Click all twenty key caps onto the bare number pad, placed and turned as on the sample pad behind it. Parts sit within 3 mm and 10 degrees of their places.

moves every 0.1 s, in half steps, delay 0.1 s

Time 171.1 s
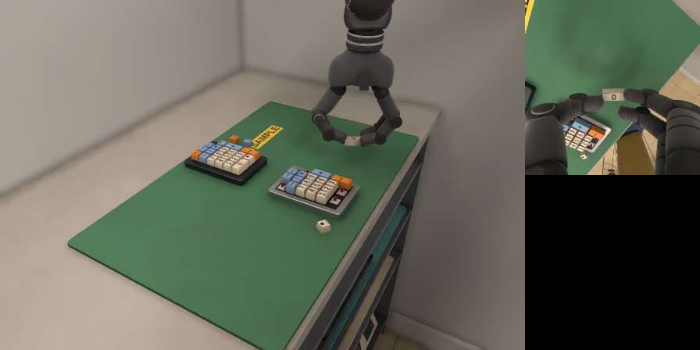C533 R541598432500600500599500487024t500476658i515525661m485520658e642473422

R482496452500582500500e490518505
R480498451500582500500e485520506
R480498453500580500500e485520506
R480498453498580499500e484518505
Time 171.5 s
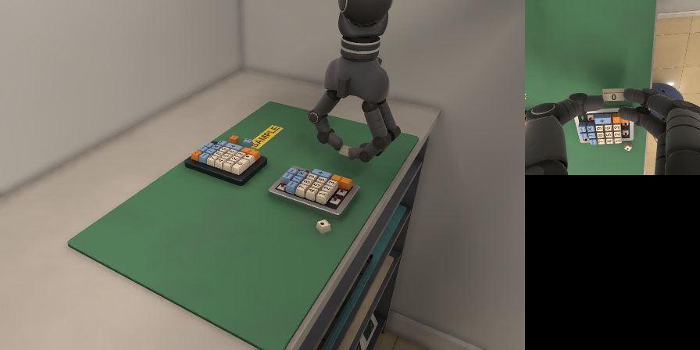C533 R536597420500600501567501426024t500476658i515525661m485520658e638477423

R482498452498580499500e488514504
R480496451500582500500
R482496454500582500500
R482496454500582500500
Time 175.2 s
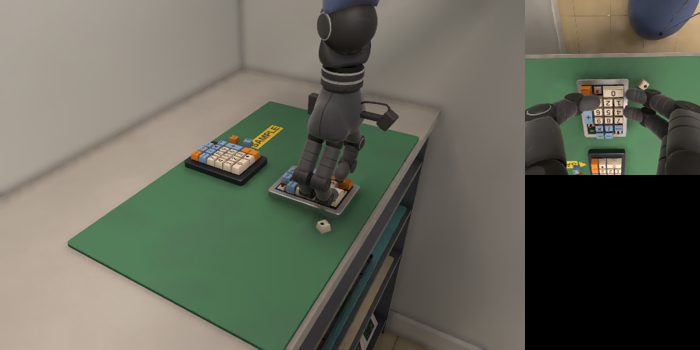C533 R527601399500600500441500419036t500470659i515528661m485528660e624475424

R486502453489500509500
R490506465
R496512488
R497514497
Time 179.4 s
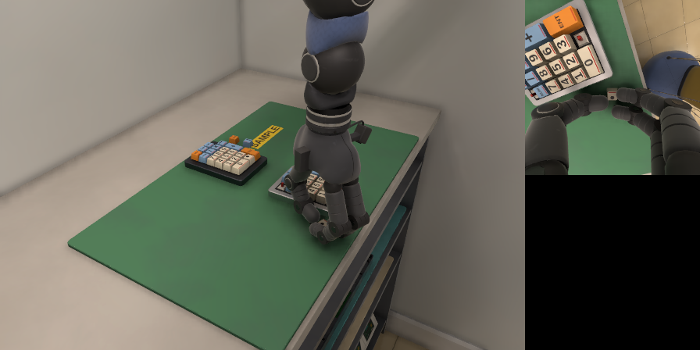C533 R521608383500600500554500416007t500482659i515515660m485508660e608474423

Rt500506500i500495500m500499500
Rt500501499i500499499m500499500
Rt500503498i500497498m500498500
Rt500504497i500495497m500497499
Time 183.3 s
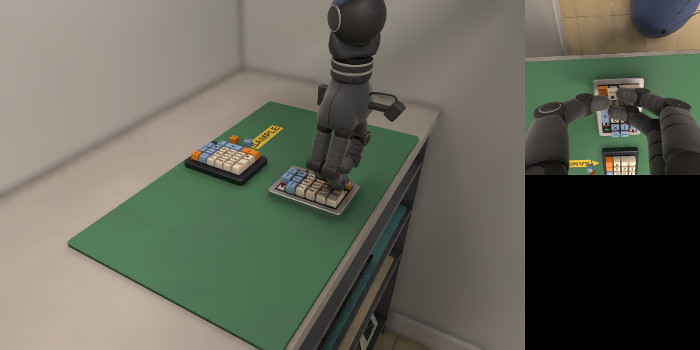C533 R531600405500600500439500421003t500484660i515515661m485504658e630475423

hold
R497504497
R497510497500498500500
R497510497
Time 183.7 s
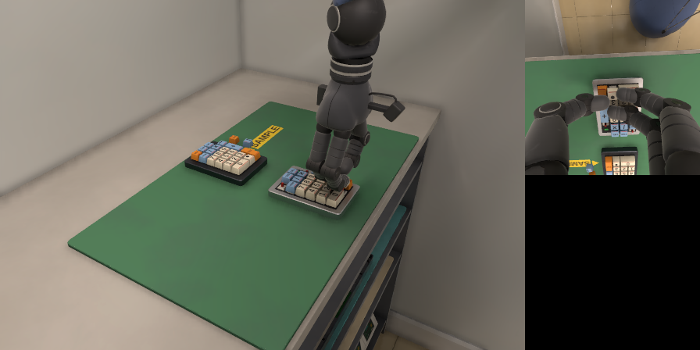C533 R531600405500600500439500421002t500484660i515515661m485503658e629475423

R499508497500498500500
R499506496
R499502496t500504498i500494497
R499500497t500501499i500498499
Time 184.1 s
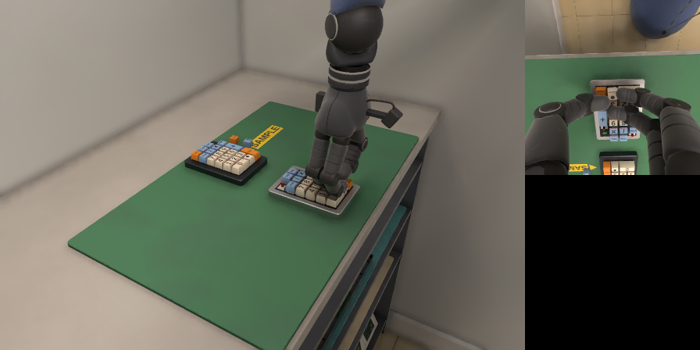C533 R530602404500600500440500420002t500484660i515515661m485503658e629477424

Rt500499500i500501500m500501500
Rt500498500i500502500m500503500
Rt500496500i500504500m500504500
Rt500494500i500505500m500505500
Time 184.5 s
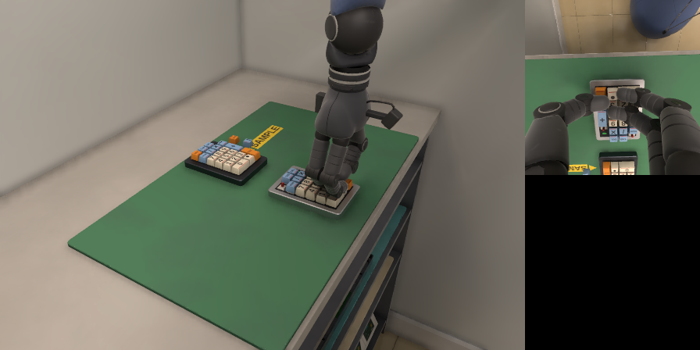C533 R530603404500600500440500420004t500484659i515515661m485504658e628477424

Rt500493501i500507500m500512501
Rt500494501i500507500m500512502
Rt500496500
R501498498i500501500
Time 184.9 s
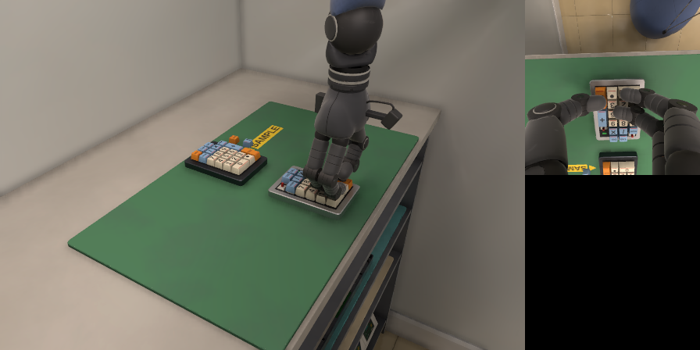C533 R530603404500600500440500420019t500478659i515522660m485516659e628477424

R501496498t500496500i500501500m500504500
R499490497t500498500m500503500
R499484497t500502500i500499500
Ri500497500
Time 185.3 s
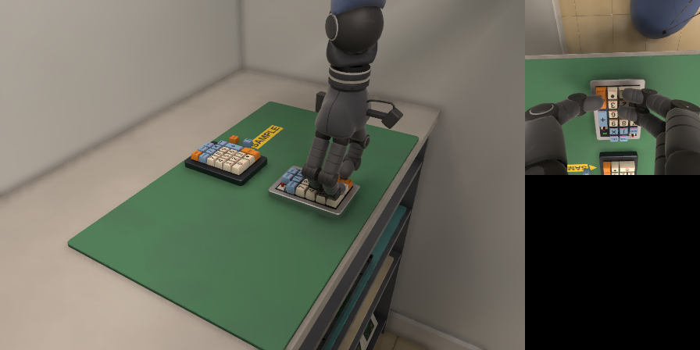C533 R530602405500600500440500420025t500474659i515524660m485520660e629476424

R499494496t500503500
hold
hold
R496498480494500504500
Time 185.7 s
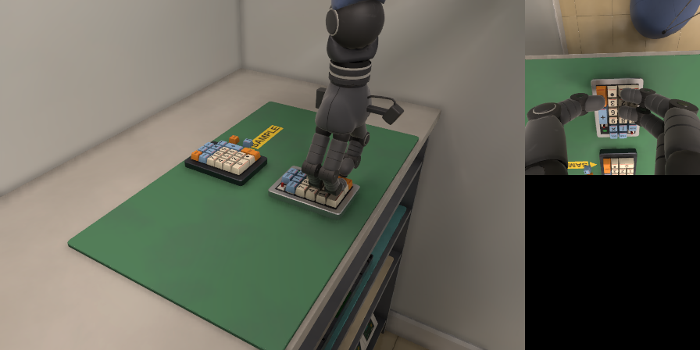C533 R530601404500600500440500420021t500477659i515521660m485520660e629476424

R492500466489500509500
R496506473492500506500
R499512491
R497514497e499508502
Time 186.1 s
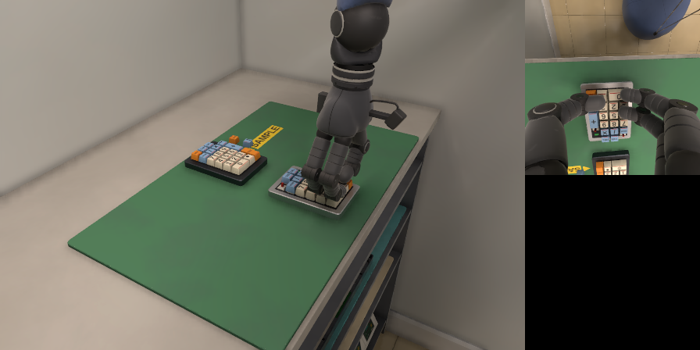C533 R530602400496600495440493420021t500478659i515521660m485520660e632479424

R499514497
R499514497
Rt500499503
hold
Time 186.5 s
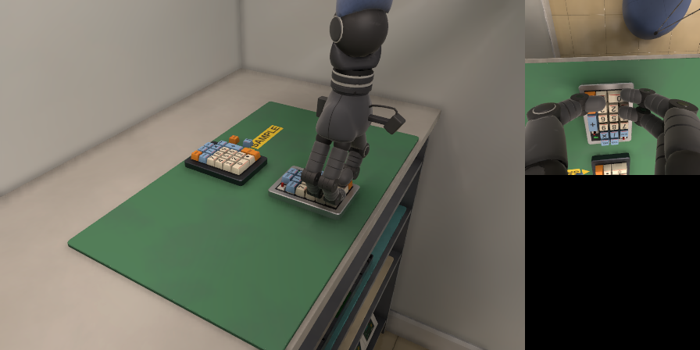C533 R529603400496600495440494420020t500478656i515521660m485520660e631479424

hold
R499490496503500499500t500499504
R496472499506496496500
R482472517506476496500
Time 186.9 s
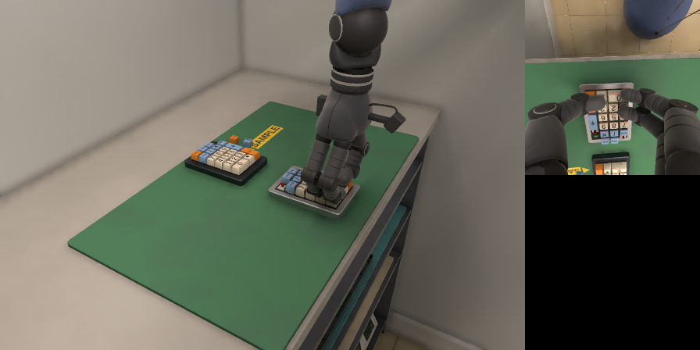C533 R529601400498600497441496419021t500478660i515521660m485520660e629477424

R467480536506452496500t500500499e460464495
R456492551505436497500e446462493
R448494561503426499500e449470494
R447496565502422501500e453482495
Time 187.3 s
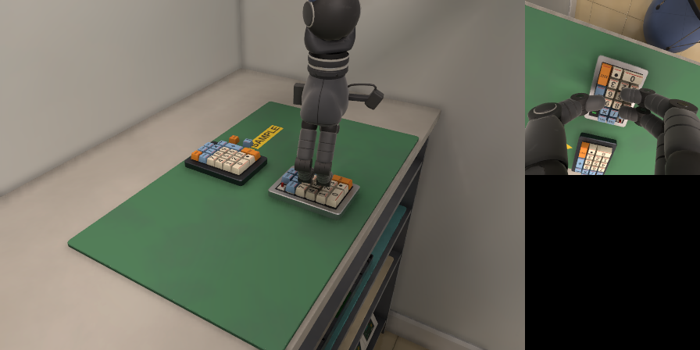C533 R521599409500600500476500403021t500478659i515521660m485520660e621471423

R449496565502422501500e453486495
R447496565501420503500e447486493
R447498565501420503500e444488492
R447498565502422501500e440490491
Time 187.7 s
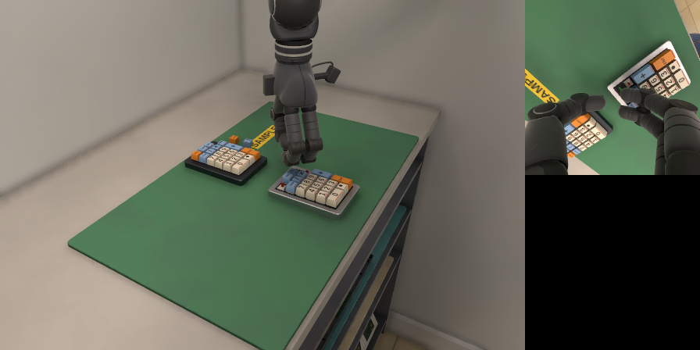C533 R510599425500600499536499407021t500478659i515521660m485520660e609466421

R446496567502418501500e435488487
R445498566501416503500e432486484
R446498568501418503500
R449498565504422501500
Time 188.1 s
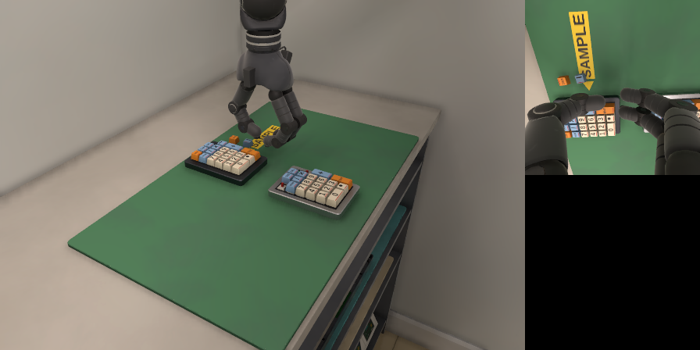C533 R496599442500600499588499452021t500478659i515521660m485520660e591462417

R459508548504440501500e454532498
R473514531501460503500e478552510
R491512514502482501500e493538508
Re497516503
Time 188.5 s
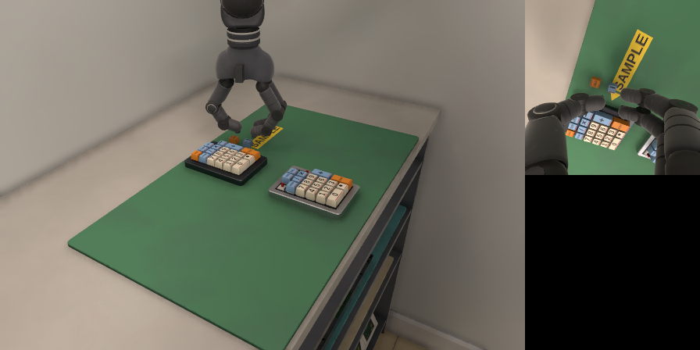C533 R490601450500600499598500483021t500478659i515521660m485520660e584466416

R500496494502500501500
hold
R499504496
R497520495
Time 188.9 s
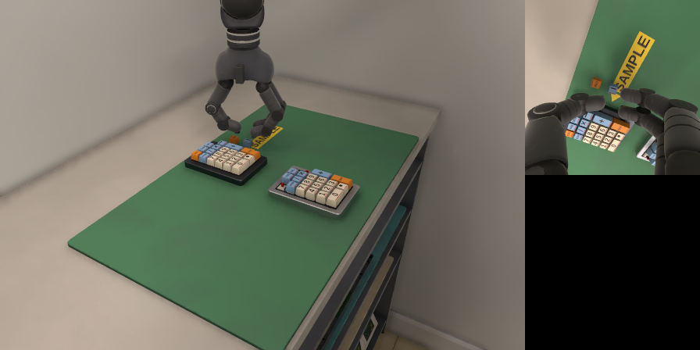C533 R490601450500600500599500483021t500478659i515521660m485520660e585467417

R497532495500498500500e495544509
R499526496e501546511
R501514496e504532508
R501504496
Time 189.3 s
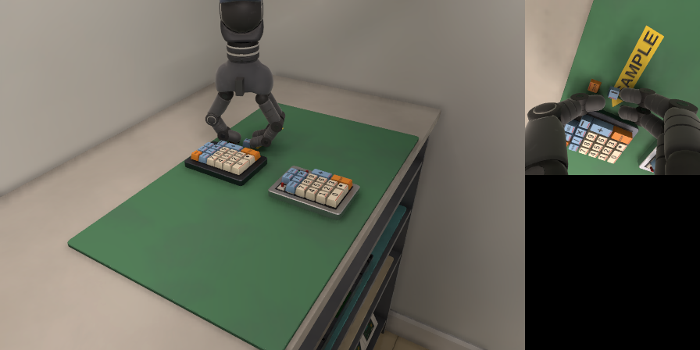C533 R490607450500600500599500484021t500478659i515521660m485520660e585474419

hold
R499496497t500502499i500498500m500499500
Rt500505499i500495500m500495500
Ri500495500
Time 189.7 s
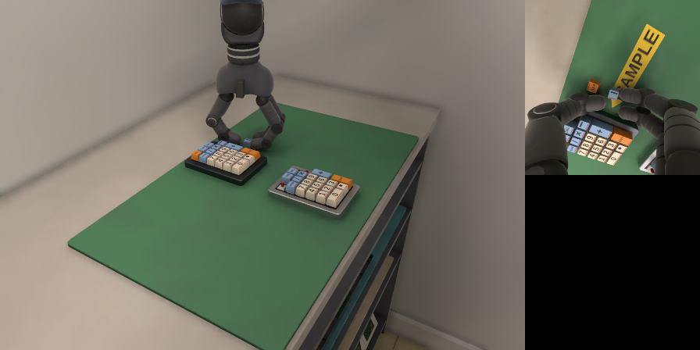C533 R490608449500600500599500484017t500479659i515519660m485519660e585475419

Rt500504500i500495500m500495500
Rt500503500i500495500m500495500
Rt500503500i500495500m500495500
Rt500500501i500498500m500495500
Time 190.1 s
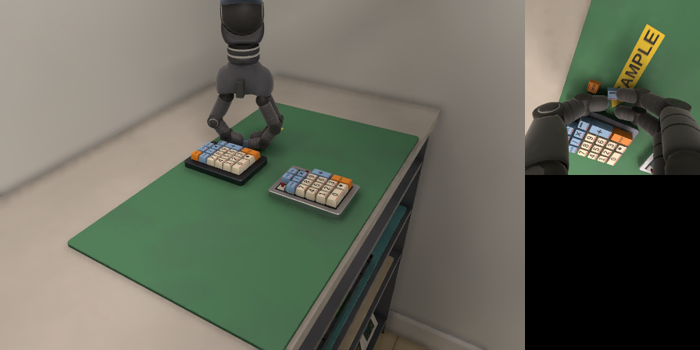C533 R490608449500600500599500484009t500483659i515514661m485514660e585475419

Rt500499500i500500499m500495500
Rm500495500
Rt500502499i500498499m500500499
Rt500505498i500496499m500500499
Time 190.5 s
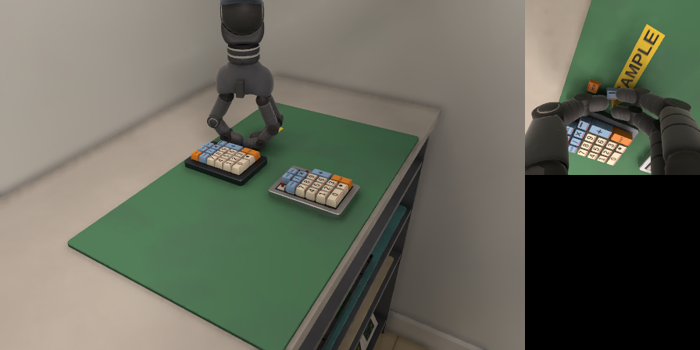C533 R490608449500600500599500484006t500483659i515514660m485508660e585475419

Rt500506497i500494498m500499498
hold
R501490498
R501480498i500493497
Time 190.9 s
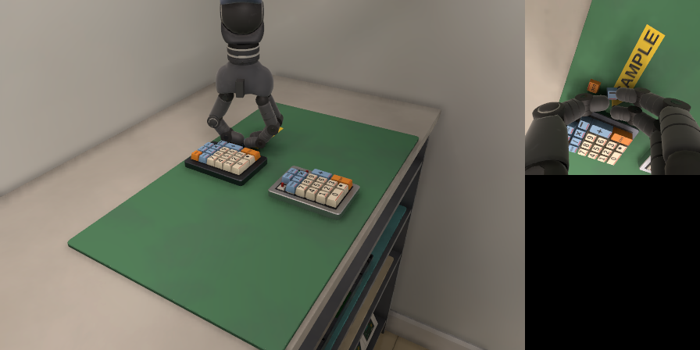C533 R490607449500600500599500484005t500484659i515514661m485508658e585475419

R499460497
R499440496
R499450496
R499478497
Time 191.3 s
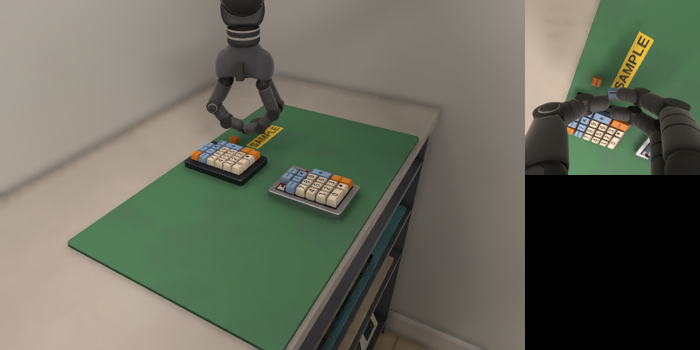C533 R490598450500600500599500484005t500484659i515515661m485507658e587470418

R499496497
hold
hold
R513498479500484500500
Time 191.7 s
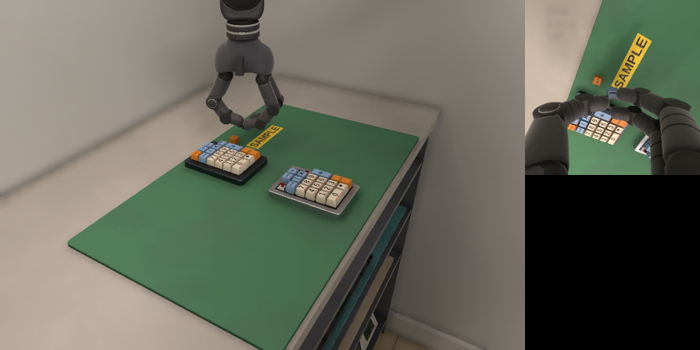C533 R490597450500600500599500484005t500484659i515515661m485507658e587469418

R536498455500462500500
R557498435500442500500
R572496421500428500500
R577496414500420500500e573484507
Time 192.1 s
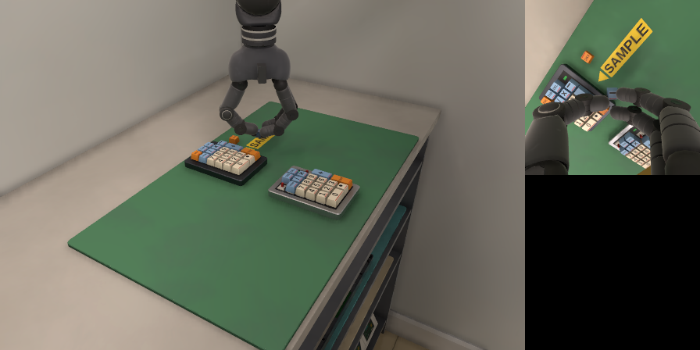C533 R499598439500600500598500518005t500484659i515515661m485507658e594464418

R575496413498418499500e575492508
R567502423498428499500t500505498i500492495e554492503
R556508432498438499500e542486499
R542508451498454499500
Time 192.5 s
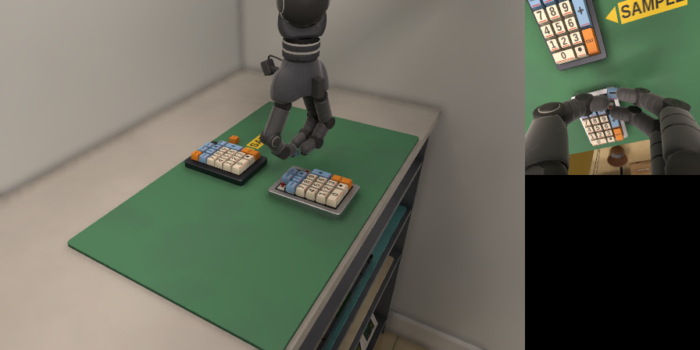C533 R515598422499600501572500569005t500484659i515514661m485507658e610459419

R525504470498472499500
R509500484498488499500
hold
R501498496
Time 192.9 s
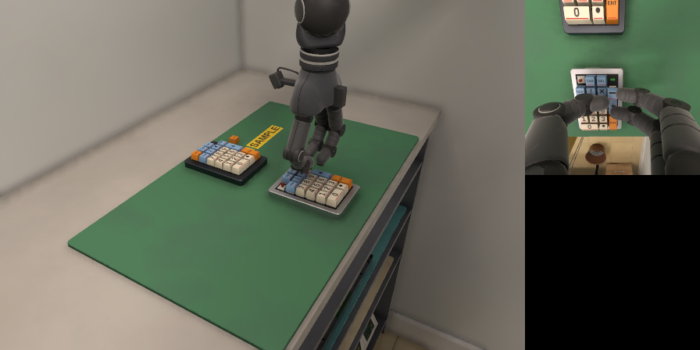C533 R520599416499600500558500581005t500484659i515514661m485507658e614458419

hold
hold
R501500498500496500500
R500506500500492500500
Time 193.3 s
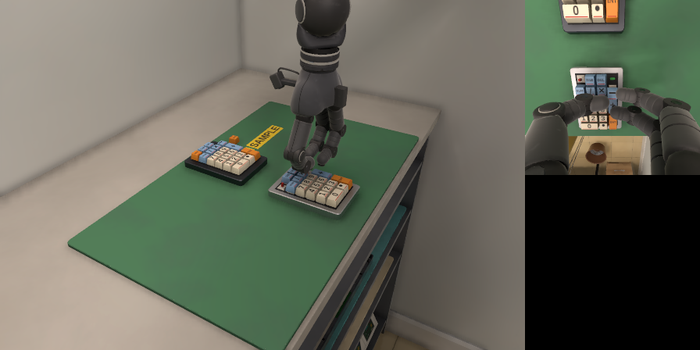C533 R521600416500600500558500582005t500484659i515514661m485507658e615458419

R500508500
R501508498
R499506497
R499504497t500505497i500493496
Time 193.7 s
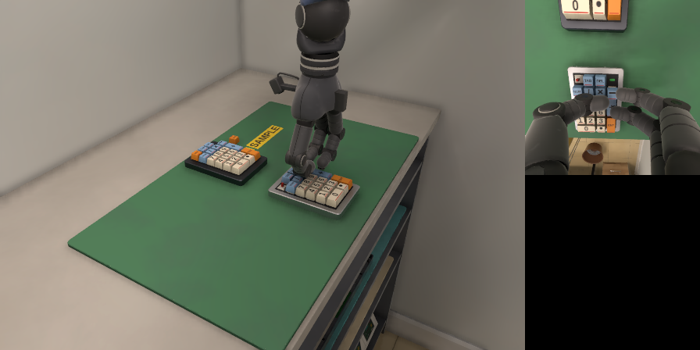C533 R521602416500600500555500583005t500484659i515514661m485507658e614459419

Rt500502499i500497499
Rt500499500i500501500
Rt500498500i500502500m500502500
Rt500496500i500504500m500504500
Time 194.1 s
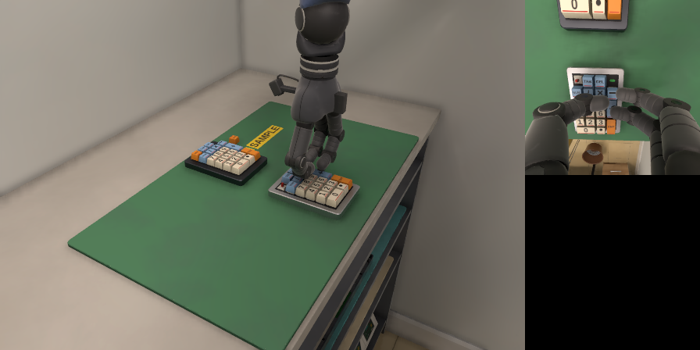C533 R521602416500600500555500583005t500483659i515514661m485507658e614459419

Rt500496500i500504500m500509501
Rm500509502
Rt500499499
Rt500500499m500504501
